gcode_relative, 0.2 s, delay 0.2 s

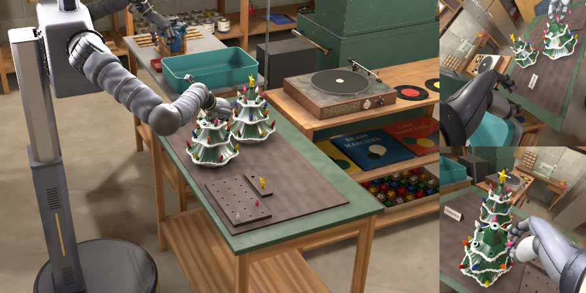R 510 -152 1012, 1 35 -94, 99 15 7, 18, tips 15 30 124, 24 63 126, 6 63 125, -10 41 60, -22 40 55. L 441 319 1152, 0 0 -100, -82 58 -1, 34, tips 15 -22 124, 24 -71 125, 6 -71 125, -10 -40 66, -21 -39 59. Base. Camera -143 -1928 2037, 30 80 -52, 94 -35 -1

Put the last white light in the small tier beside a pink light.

T1 G91 G1 X-2.3 Y-16.3 Z2.8 A-0.6 B0.2 C-1.3 S18.4
T1 M100 (little) -0.2 -0.1 1.0
T2 G91 G1 X0.0 Y0.0 Z0.0 A0.0 B0.0 C0.0 S34.0
